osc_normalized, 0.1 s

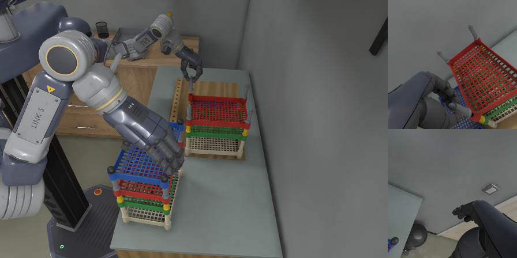R 561 -209 524, 0 0 -100, 100 0 0, 96, tips 15 -12 123, 21 106 124, 4 106 125, -13 107 122, -28 104 102. L 467 370 314, 2 -1 -100, -97 -25 -1, 8, tips 16 -35 124, 24 -58 125, 7 -57 125, -10 -43 56, -22 -42 50. Base. Camera 733 -520 945, -19 68 -71, 95 30 4

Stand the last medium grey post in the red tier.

[-0.001, 0.002, 0.001, 0.000, 0.000, 0.000, -1.00, 0.000, 0.000, 0.000, 0.000, 0.000, 0.000, 0.000, 0.000, 0.000, 0.000, 0.000, 0.000, 0.000, 0.000, 0.000, -0.001, 0.003, -0.041, 0.002, -0.005, 0.000, 1.00, 0.000, 0.000, 0.000, 0.000, 0.000, 0.000, 0.000, 0.000, 0.000, 0.000, 0.000, 0.000, 0.000, 0.000, 0.000, 0.000, 0.000, 0.000]
